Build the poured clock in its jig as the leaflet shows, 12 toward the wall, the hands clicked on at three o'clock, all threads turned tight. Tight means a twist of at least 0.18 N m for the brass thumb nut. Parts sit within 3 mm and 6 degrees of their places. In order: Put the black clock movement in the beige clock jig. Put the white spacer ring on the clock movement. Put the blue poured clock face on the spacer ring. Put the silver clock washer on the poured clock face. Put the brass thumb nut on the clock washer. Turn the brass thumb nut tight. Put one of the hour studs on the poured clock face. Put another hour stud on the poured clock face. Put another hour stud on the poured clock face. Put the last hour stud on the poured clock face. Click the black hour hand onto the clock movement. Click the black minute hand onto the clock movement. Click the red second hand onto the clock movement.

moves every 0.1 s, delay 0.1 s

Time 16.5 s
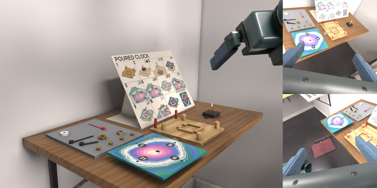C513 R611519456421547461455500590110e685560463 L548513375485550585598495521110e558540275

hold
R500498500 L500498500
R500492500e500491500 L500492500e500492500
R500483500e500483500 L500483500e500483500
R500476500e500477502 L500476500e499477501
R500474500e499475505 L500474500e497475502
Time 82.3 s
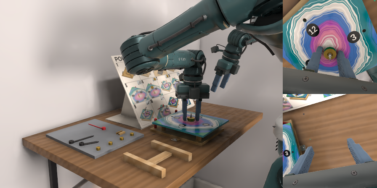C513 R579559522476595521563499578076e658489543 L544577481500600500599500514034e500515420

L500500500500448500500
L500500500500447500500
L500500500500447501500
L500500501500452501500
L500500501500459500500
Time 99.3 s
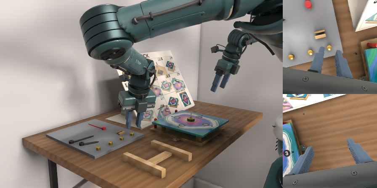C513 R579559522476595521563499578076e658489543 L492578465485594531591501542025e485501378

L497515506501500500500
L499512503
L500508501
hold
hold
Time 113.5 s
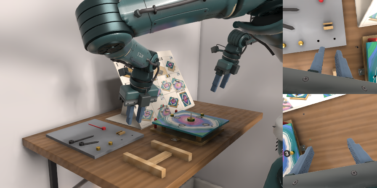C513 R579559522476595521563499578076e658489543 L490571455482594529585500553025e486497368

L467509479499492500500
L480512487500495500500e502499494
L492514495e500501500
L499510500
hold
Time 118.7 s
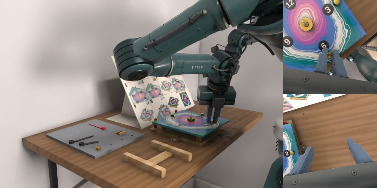C513 R579559522476595521563499578076e658489543 L560575469499594533600501499012e496516411

L500505500
L500505500
L499504500
hold
hold
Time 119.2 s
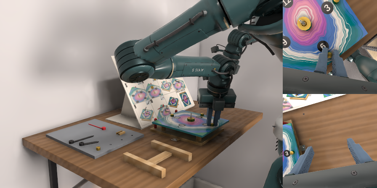C513 R579559522476595521563499578076e658489543 L560577469499594533600501499012e497517410

hold
L499500500500500500513
hold
L500500500
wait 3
L496490498500498500500
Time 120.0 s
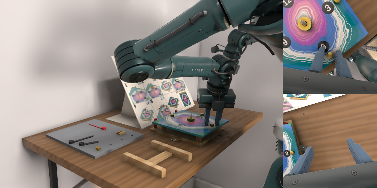C513 R579559522476595521563499578076e658489543 L559577469499594533600501499025e497517410

L487481495500496500500
L468486489501492500500
L450497484500488500500
L440502480500485500500e480481447
L439502479500484500500e484479446
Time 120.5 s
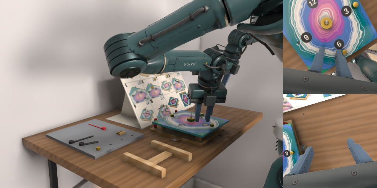C513 R579559522476595520563499578076e658489543 L547572465496594533599501510025e491512399

L439503478500484500500e490480446
L438503479500484500500e494479449
L438503478500484500500e498479454
L438503479500485500500
L439503479500485500500
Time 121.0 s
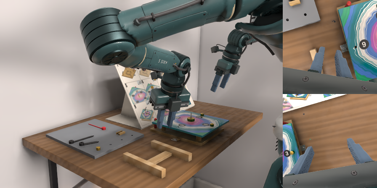C513 R579559522476595521563499578076e658489543 L514573453487594531592500538025e486501372

L438503479500484500500
L438503478500484500500
L440502479500485500500
L447502481500487501500e503490486
L456502484500489501500e501491493
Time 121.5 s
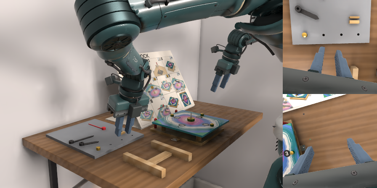C513 R579559522476595521563499578076e658489543 L482575441480594527578499562025e489495357

L471506489500492500500e501498497
L483508494500495500500e500501501
L493506498e500502501
hold
hold
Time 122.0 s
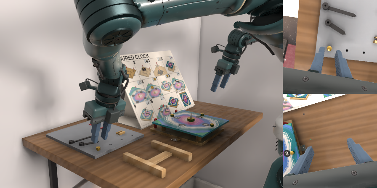C513 R579559522476595521563499578076e658489543 L468577436476594524570499572025e489493355

hold
L499507501
L497513503
L496516504499500501500
L497514504
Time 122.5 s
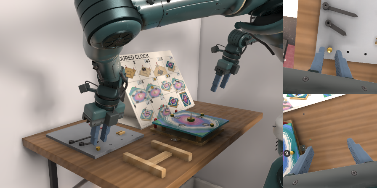C513 R579559522476595521563499578076e658489543 L467580436476594524570500572025e489494356

L498511502
L500508501
L500504500
hold
L500501500500500500476
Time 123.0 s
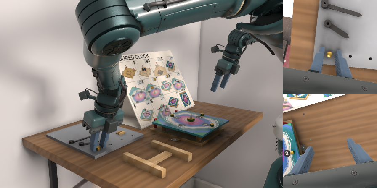C513 R579559522476595521563499578076e658489543 L466585438475594523570501572025e489497359

hold
hold
hold
hold
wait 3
L500489500
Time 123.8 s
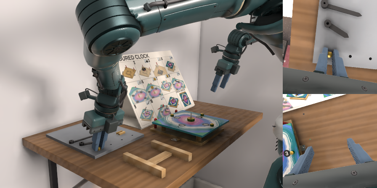C513 R579559522476595521563499578076e658489543 L467585438475594524570501572012e489497359

L503478501500501500500
L518473508500504500500
L536478515500507500500
L548485520500510500500e496500511
L554493522500511500500e495505518
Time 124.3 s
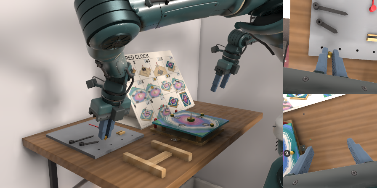C513 R579559522476595521563499578076e658489543 L474575441476594525573501568012e489494358

L556496523500511500500e495509523
L556497522500511499500e496512527
L556496522500512499500e496512531
L556496522500512500500
L555496522500511500500
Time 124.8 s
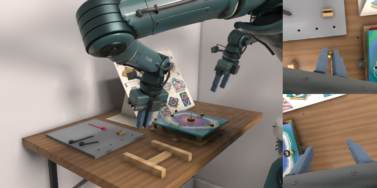C513 R579559522476595521563499578076e658489543 L500573451481594528584501554012e486499370

L552497521500511500500
L545497518500509499500
L536499514500507499500e504509531
L522504509500505500500
L510509504
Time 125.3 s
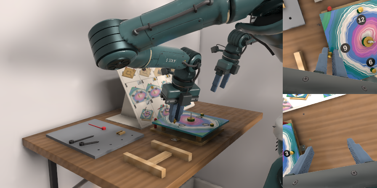C513 R579559522476595521563499578076e658489543 L528571463487594531593501536012e487507389

L502507501
L500503500
hold
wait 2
L500500502
L500501504
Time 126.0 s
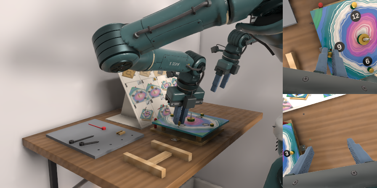C513 R579559522476595521563499578076e658489543 L530574464487594532594501534012e488508391

L500502506
L499503505
L499504503
L500505501
L500505500
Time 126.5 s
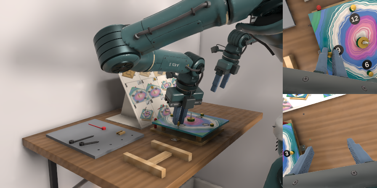C513 R579559522476595521563499578076e658489543 L530575466488594532594501534012e488509393

L500505500
hold
L500501500
hold
hold
L500500500500500500513
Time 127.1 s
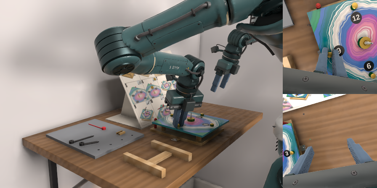C513 R579559522476595521563499578076e658489543 L530577466487594532594501534012e489510393

hold
hold
hold
hold
hold
L496490498
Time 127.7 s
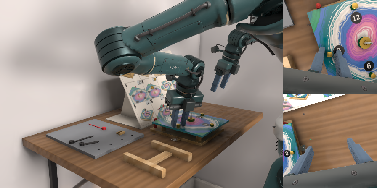C513 R579559522476595521563499578076e658489543 L530577466487594532594501534025e489510393

L488482496
L468486492500499500503
L451496487500498500500
L441502484501497500500e494478458
L439503483501497500500
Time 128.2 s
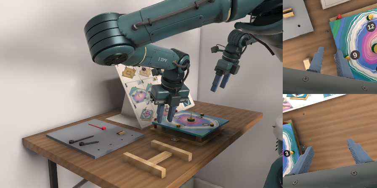C513 R579559522476595521563499578076e658489543 L515572462487594532593501536028e486504383

L439503483500497500500
L439503483500497500500
L439503483
L438503483501498500500
L439503484501497500500
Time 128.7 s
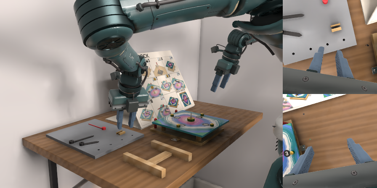C513 R579559522476595521563499578076e658489543 L486573453486594532592500539028e486495366

L441503484500497501500e501493492
L448503485500498501500e500494496
L456503487500498501500e499497501
L471505492
L484507496
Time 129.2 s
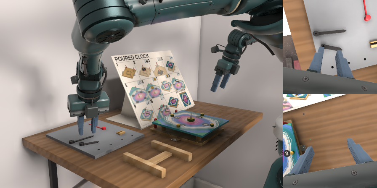C513 R579559522476595521563499578076e658489543 L456575445484593532590501544028e487492362

L494506498
hold
hold
L500500500
L499501501
L499506503
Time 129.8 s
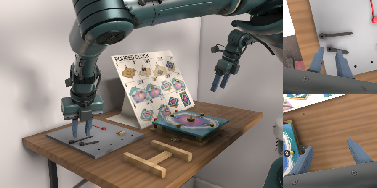C513 R579559522476595521563499578076e658489543 L453577444484593532590501544028e486493363

L498511505500499500500
L498513506
L498513506499499500500
L499511503
L499508501
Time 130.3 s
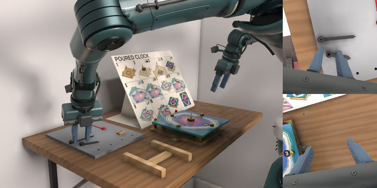C513 R579559522476595521563499578076e658489543 L452582447483594531589501545028e486496367

hold
hold
L500500500500500500473
hold
hold
hold
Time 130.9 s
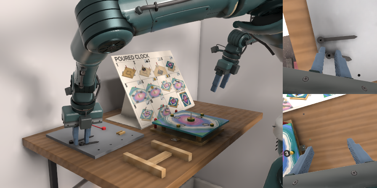C513 R579559522476595521563499578076e658489543 L452584447483594531589501545018e486497368

hold
hold
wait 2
L500487500
L503474501
L515465506500498500500
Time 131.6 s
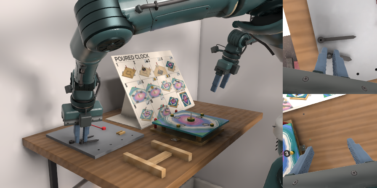C513 R579559522476595521563499578076e658489543 L452580447483594531589501545014e486496367

L530467511500496500500
L545478516500494500500
L555490519500493500500
L560496522500492499500e496504518
L560496522500492499500
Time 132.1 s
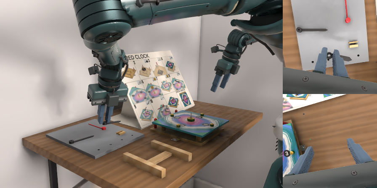C513 R579559522476595521563499578076e658489543 L473569454480594529585501553014e486492366

L559496522500492500500
L560496521500491500500
L560496521500491500500
L559496521500492499500e504515547
L559497521500492499500e508515552
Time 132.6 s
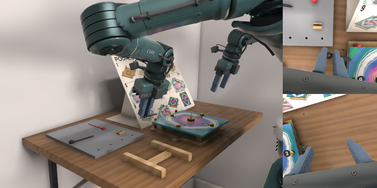C513 R579559522476595521563499578076e658489543 L504566466476593526576501565014e484499383

L559496521500492500500e513517555
L558496521500492500500e519517557
L557496521500492500500
L549497518500493500500
L540498514501495500500
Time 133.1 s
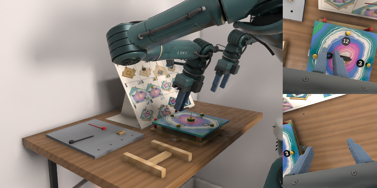C513 R579559522476595521563499578076e658489543 L532565476473594523567501575014e492507412

L526503509501497500500
L513508505
L505508502
L501503500500500499500
hold
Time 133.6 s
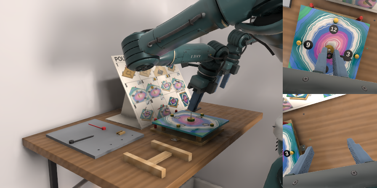C513 R579559522476595521563499578076e658489543 L544566481472593522563500578014e500512423

hold
L499500501
L498501502
L497502503
L496502503
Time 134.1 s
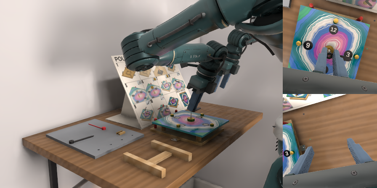C513 R579559522476595521563499578076e658489543 L544567481472594522563500578014e500512422

L496502503
L497504503
L499505501
L500506500
L500506500
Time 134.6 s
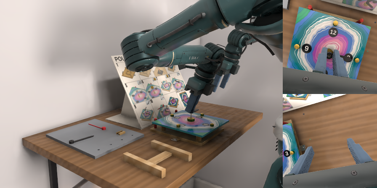C513 R579559522476595521563499578076e658489543 L543569482472594522563500578014e500513422

L500506500
L501506500
L501506500
L500506500
L500507500
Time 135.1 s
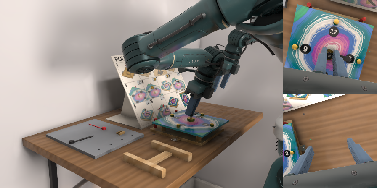C513 R579558522476595521563499578076e658489543 L543571482472593522562500578014e500514422

L500509500
L500512500
L500514500
hold
L499507499
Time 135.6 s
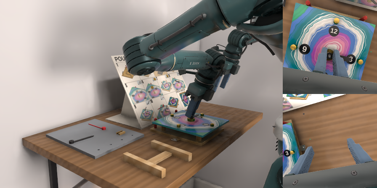C513 R579559522476595521563499578076e658489543 L543573482472593523563500578014e501515421

hold
hold
L499505499
L499502499
L499501499
L499499499
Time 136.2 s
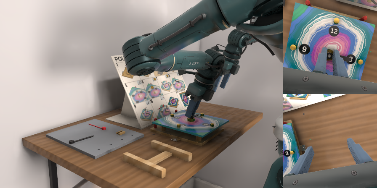C513 R579559522476595521563499578076e658489543 L543573482473593523563499578014e501515421

hold
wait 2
L499499500500498500500
L499499500500497500500
hold
L499499499499498501500
